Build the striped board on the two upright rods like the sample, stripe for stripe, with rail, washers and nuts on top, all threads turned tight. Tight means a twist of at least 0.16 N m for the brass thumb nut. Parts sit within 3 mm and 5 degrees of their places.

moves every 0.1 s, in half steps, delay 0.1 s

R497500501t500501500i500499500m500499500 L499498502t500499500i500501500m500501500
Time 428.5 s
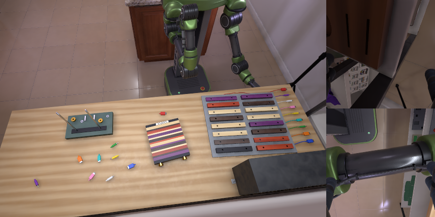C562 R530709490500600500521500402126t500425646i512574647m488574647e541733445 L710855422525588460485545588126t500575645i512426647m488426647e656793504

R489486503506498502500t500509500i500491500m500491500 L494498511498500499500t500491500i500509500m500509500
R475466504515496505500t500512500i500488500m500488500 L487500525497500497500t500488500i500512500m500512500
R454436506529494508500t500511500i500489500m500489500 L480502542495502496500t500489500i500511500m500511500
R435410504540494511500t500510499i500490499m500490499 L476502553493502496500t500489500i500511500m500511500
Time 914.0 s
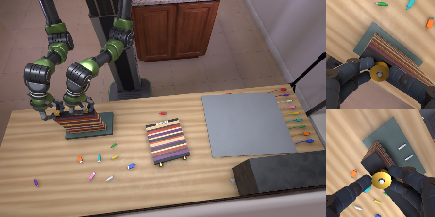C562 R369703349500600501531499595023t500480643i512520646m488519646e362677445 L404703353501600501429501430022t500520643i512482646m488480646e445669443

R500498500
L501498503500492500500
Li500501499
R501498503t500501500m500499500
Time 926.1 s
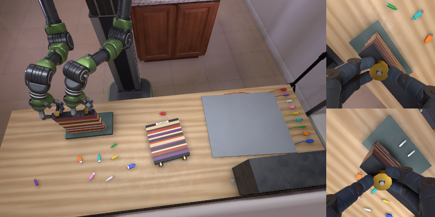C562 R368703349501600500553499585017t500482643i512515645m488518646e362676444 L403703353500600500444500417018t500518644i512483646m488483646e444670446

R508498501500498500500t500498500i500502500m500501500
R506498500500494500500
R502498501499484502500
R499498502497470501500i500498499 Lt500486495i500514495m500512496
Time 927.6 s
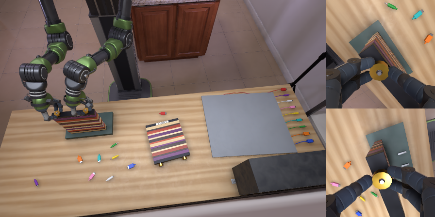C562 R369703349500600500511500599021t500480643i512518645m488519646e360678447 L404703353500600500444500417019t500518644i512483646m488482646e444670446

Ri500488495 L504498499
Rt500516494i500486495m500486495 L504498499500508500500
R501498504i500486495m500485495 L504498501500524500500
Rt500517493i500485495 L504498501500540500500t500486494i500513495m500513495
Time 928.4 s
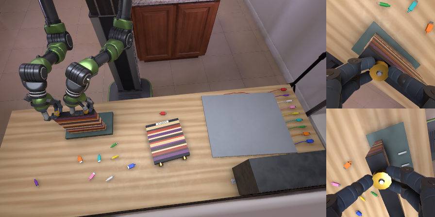C562 R369703349500600500511500599018t500482644i512516646m488517646e360678447 L404703353500600501425501434018t500518644i512484646m488483646e445669443

hold
Rt500521490i500483493 L504498501498512499500
hold
hold
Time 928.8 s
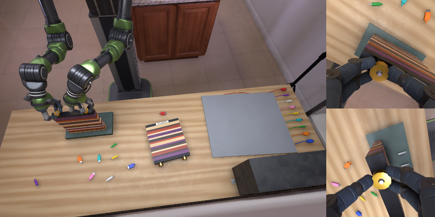C562 R369703349500600500511500599017t500482644i512516645m488516646e360678447 L404703353500600501414500449018t500518644i512484646m488483646e446668442

hold
Lt500491497i500508498m500508498
Rt500520491i500484494m500484494 L504498499500498500500t500499500i500501500m500501500
L504498499500496500500t500501500i500499500m500499500
L502498501500494500500t500502500i500498500m500498500
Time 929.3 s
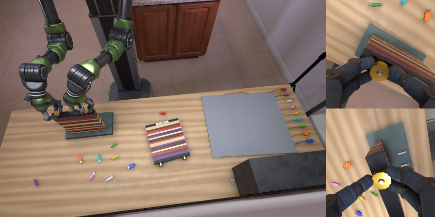C562 R369703349500600500511500599017t500482644i512516646m488516646e360678447 L404703353500600500414500449020t500520645i512483646m488482647e446668442

L501498503500484500500
R501498503 L499498504500470500500
L499498504500444500500m500500499
L499498504500426500500
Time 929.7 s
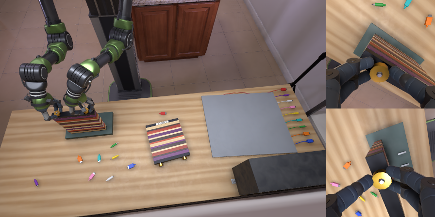C562 R369703349500600501511499599017t500482644i512516646m488517646e360678447 L404703353500600501424501435024t500521645i512482646m488479647e445669443

L499498502497438501500
Lt500499500
L499498502498488499500
Li500500499
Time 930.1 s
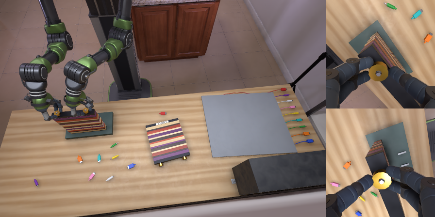C562 R369703349500600500511499599017t500482644i512516646m488517646e360678447 L404703353500600500444500417024t500521644i512481646m488479646e444670446

hold
Lm500501500
L501498503500502500500t500497501i500499501m500499501
L501498503500506500500i500498501
R500498500 L501498503500516500500t500500501
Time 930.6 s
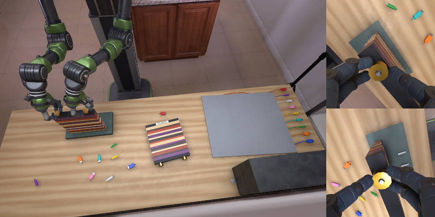C562 R369703349500600501511499599017t500482644i512516646m488517646e360678447 L403703353500600500444500417023t500520645i512480646m488479646e444670446

L501498504500528500500t500493497i500507498m500508498
L501500504500546500500t500483492i500515495m500516495
L501500504500564500500t500478489i500519493m500519493
L501498504499578502500t500480490i500516494m500516494
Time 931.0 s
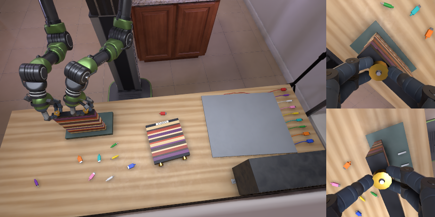C562 R369703349500600501511499599017t500482643i512516646m488517646e360678447 L403703353500600500432500426019t500517645i512482646m488481646e444669445

L501498504499584502500t500479490i500516494m500516494
L501496503499570502500t500480491
L501496503499544502500
R501498503 Lt500481491
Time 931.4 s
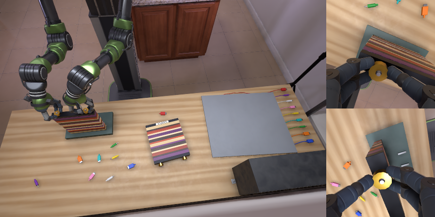C562 R369703349500600501511499599017t500482643i512517646m488517646e360678447 L403703353500600500407500464018t500517644i512483646m488482646e446667440

hold
hold
hold
Rt500510496i500491497m500492497 L503498503500496500500t500490497i500508498m500508498
Rt500501500i500499500m500499500 L503498503500492500500t500501500i500501500m500501500
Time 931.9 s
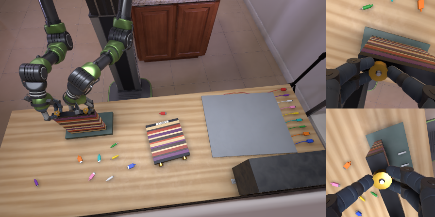C562 R369703349500600501511499599017t500482643i512517646m488517646e360678447 L403703353500600500404500471018t500517644i512483646m488482646e446666439

Rt500499500i500501500m500501500 L501498503500482500500t500501500i500499500m500499500
Rt500498500i500502500m500502500 L501498503500470500500t500502500i500498500m500498500
L501498503500448500500
L501498503500428500500
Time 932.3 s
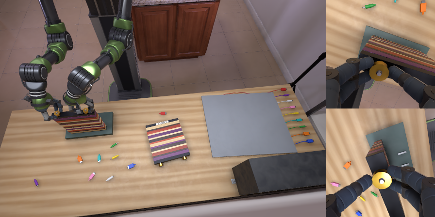C562 R369703349500600500511500599022t500480644i512519646m488519647e360678447 L403703353500600500407500463022t500520645i512481646m488480646e446667440

L501500503500414500500t500500499
L501498503500414500500t500499499
Rt500502500 L502498501498440499500
L499498502498468499500
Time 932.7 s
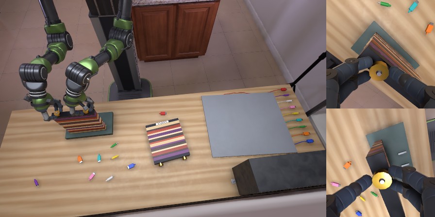C562 R369703349500600500511500599023t500479644i512519646m488520647e360678447 L404703353500600501434500425023t500520644i512480646m488479646e445669445

hold
L501498503500498500500
hold
hold
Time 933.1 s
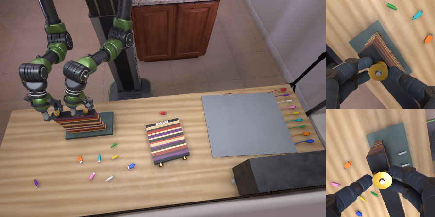C562 R369703349500600500511500599022t500481644i512520646m488520647e360678447 L403703353500600500445500417023t500520644i512480646m488479646e444670446

Ri500498499m500497499 L501498503500504500500t500499501i500504500m500504500
Rt500511497i500490497m500489497 L501498503500510500500
Rt500520492i500482494m500481493 L501498503500522500500t500498501i500499500m500501500
Rt500523489i500481493m500480492 L501498503500536500500t500498499i500503499m500503499
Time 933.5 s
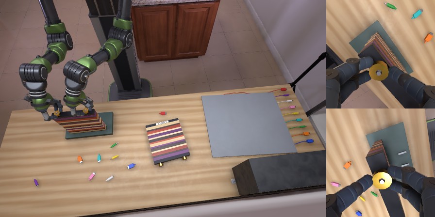C562 R369703349500600500511500599018t500482644i512517646m488517646e360678447 L403703353500600500440500420022t500519645i512481647m488480647e444670445

Rt500523489i500481493m500480492 L501500503500556500500t500488495i500511496m500511496
L501500503499572502500t500479490i500519493m500518493
Rt500522490m500481492 L501498503499582502500t500481491i500517494m500516494
Ri500482493 L501498503499580502500t500480490i500517493m500517493
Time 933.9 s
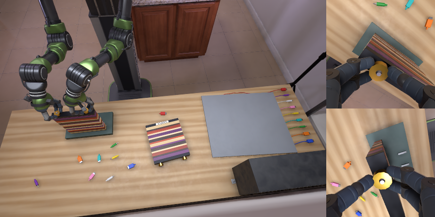C562 R369703349500600501511499599017t500483643i512517646m488517646e360678447 L403703353500600500418501443018t500517644i512483646m488482646e445669443

L501496503499558502500t500480491
hold
Rt500521491m500482493 L501496503
hold
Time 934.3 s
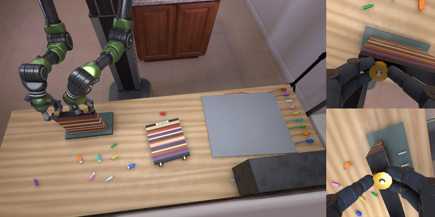C562 R369703349500600501511499599017t500483643i512517646m488517646e360678447 L403703353500600500404500471017t500517644i512483646m488482646e446666439

hold
Rt500516493i500487495m500486495 L501496503500496500500t500485494i500513496m500513496
Rt500506498i500495499m500495499 L501498503500492500500t500495498i500504499m500505499
Rt500499500i500501500m500501500 L501498503500482500500t500501500i500499500m500499500
Rt500498500i500502500m500502500 L501498503500470500500t500502500i500498500m500498500
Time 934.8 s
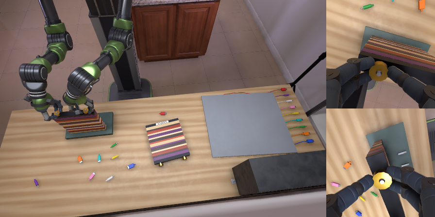C562 R369703349500600501511499599019t500482644i512517646m488518646e360678447 L403703353500600500405500469019t500518644i512482646m488481646e446666440

L501498503500448500500
L501498503500428500500
L501500503500414500500
L501498503498414499500m500501499
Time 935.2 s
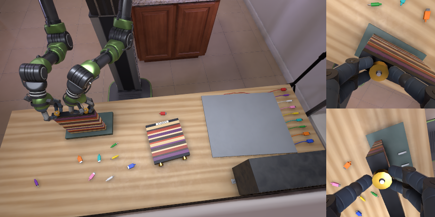C562 R369703349500600500511500599023t500480644i512519646m488520646e360678447 L403703353500600501416500445023t500520644i512481646m488479646e445668442

L501498503498440499500
L499498502498468499500
hold
hold
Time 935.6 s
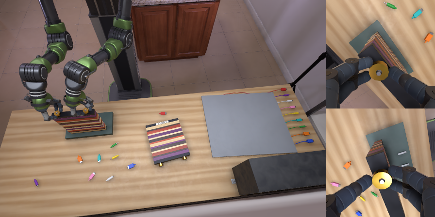C562 R369703349500600500511500599023t500480644i512519646m488520646e360678447 L403703353500600500444500417023t500520644i512480646m488479646e444670446

L501498503
Li500501499m500501500
Rt500501502i500497501m500496501 L501498503t500499502i500499501m500498501
Rm500496500 L504498501
Rt500502501i500501500m500500501 Lt500498502
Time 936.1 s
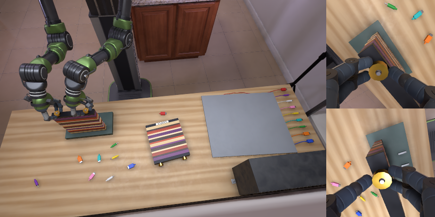C562 R369703349500600500511500599022t500480645i512519647m488519647e360678447 L403703353500600500445500417024t500520645i512480646m488478646e444670446

Rt500503498i500497498m500496498 L506500502t500496499i500505499m500505499
Rt500512495i500490496m500489496 L504500501500510500500t500486494i500513496m500513497
Rt500519491i500483494m500483493 L504500501500526500500t500478488i500519492m500519493
Rm500483493 L503498503500540500500t500480490i500515494m500516494
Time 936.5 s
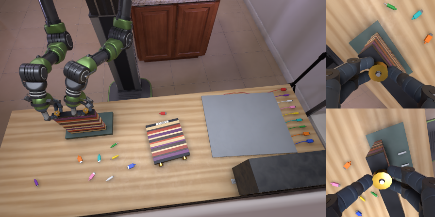C562 R369703349500600500511499599019t500482644i512517646m488518646e360678447 L404703353500600500442500419019t500517645i512483646m488480646e444670445

R501498504t500518492m500483493 L503498503500548500500t500481492m500516495
L503496503499550502500t500482492i500514495
Rt500518492i500485494 L503496503499550502500t500481492m500516495
R501496504 L503496503499542502500
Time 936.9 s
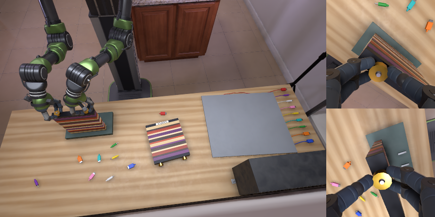C562 R369703349500600501511499599018t500482644i512517646m488517646e360678447 L404703353500600500422500437018t500517644i512483646m488481646e445669444

hold
L504496501500512500500t500482493m500515495
hold
Lt500483493i500512496m500514495
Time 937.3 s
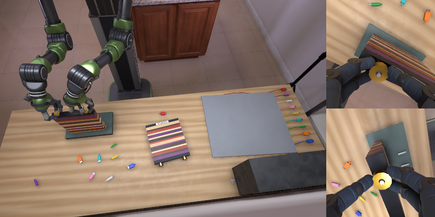C562 R369703349500600501511499599018t500482644i512517646m488517646e360678447 L404703353500600501414500449018t500517645i512484646m488481646e446668442

hold
Lt500487495i500509497m500510497
Lt500496499i500503499m500504499
L504498501498498499500t500501500i500499500m500499500
L504498501498496499500t500502500i500498500m500498500
L501498503498494499500t500502500i500497500m500497500
L501498504500484500500
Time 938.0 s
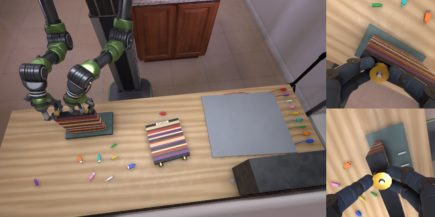C562 R369703349500600501511499599018t500482644i512517646m488517646e360678447 L404703353500600500414500448023t500520645i512482646m488479647e446668442

L498498506500470500500
L498498506500444500500
L499498504500426500500m500501500
L501498503499438502500t500501500i500499500
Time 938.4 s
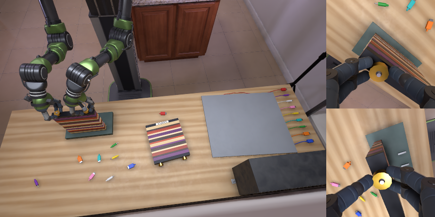C562 R369703349500600501511499599018t500482644i512517646m488517646e360678447 L404703353500600501428501431025t500521645i512480646m488478646e445669444

Lt500502500i500498500
L501498503498488499500
L501498503t500501500i500499500
hold
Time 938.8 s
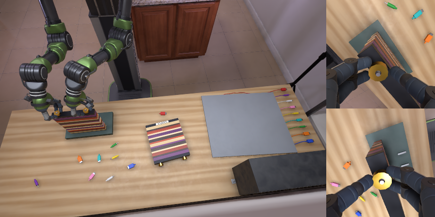C562 R369703349500600501511499599018t500482644i512517646m488517646e360678447 L404703353500600500444500417027t500523645i512479646m488478647e444670446

hold
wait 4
R501496503 L501498503500504500500t500496500i500504500m500505500
R500496500 L501498503500510500500
L501498503500522500500t500496500m500500499
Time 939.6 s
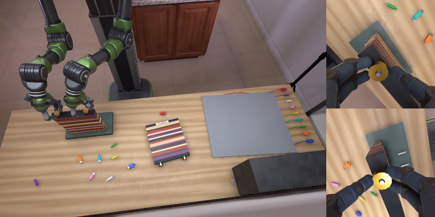C562 R369703349500600501511499599018t500482644i512517646m488517646e360678447 L404703353500600500444500417026t500522645i512479646m488479647e444670446

L499498504499536502500t500499500i500499500m500501499
R501496503 L499498504499554502500t500493498i500505499m500506498
L499498504500570500500t500487495i500510497m500512497
L501498503500582500500t500485493i500513495m500513496
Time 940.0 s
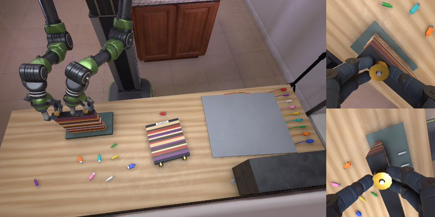C562 R369703349500600501511499599018t500482644i512517646m488517646e360678447 L403703353500600500429500429022t500519645i512480646m488480646e445669444

L501498503499580502500t500485494i500512496m500513496
L501496503499558502500t500486495i500511497
Lt500485494i500512496m500514496
Lt500486494i500511496m500512496
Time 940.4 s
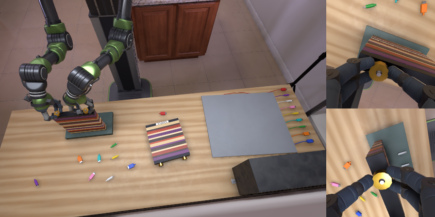C562 R369703349500600501511499599018t500482644i512517646m488517646e360678447 L403703353500600500406500467018t500518644i512483646m488482646e446666440

Lt500487495i500510497m500511497
Li500509497
Lt500488496
Rt500510496i500492497m500491497 L501498503t500494498i500505498m500506498
Rt500501500i500499500m500499500 L501498503500496500500t500500499i500501500m500501500
Rt500499500i500501500m500501500 L501498503500488500500t500501500i500499500m500499500
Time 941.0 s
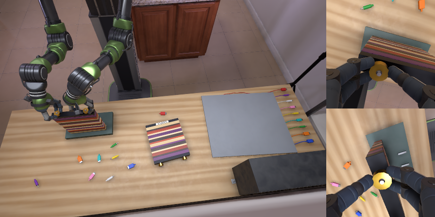C562 R369703349500600501511499599018t500482644i512517646m488517646e360678447 L403703353500600500404500471019t500518645i512483646m488482646e446666439

Rt500498500i500502500m500502500 L501498503500478500500t500502500i500497500m500497500
L501498503500460500500t500502500
L501498503500438500500
L501498503500420500500
